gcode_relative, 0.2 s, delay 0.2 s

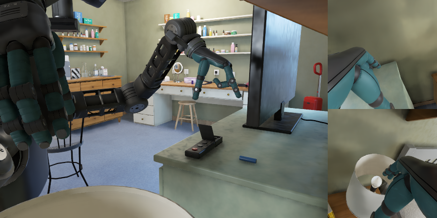R 189 -321 245, 26 0 -97, 1 -100 0, 96, tips 15 -12 123, 21 106 124, 4 106 125, -13 107 122. L 534 -8 211, -4 -21 -98, -79 61 -10, 72, tips 15 12 123, 16 -104 124, 6 -45 80, -10 -40 77. Camera 237 -620 308, 23 95 -20, 97 -24 -1

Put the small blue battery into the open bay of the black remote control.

T2 G91 G1 X2.2 Y0.6 Z-0.1 A0.5 B-0.1 C-1.0 S61.7
T2 M100 (thumb) 0.1 -10.7 0.9
T2 M100 (index) -0.2 11.3 0.6
T2 M100 (ring) 0.0 -1.0 -0.5
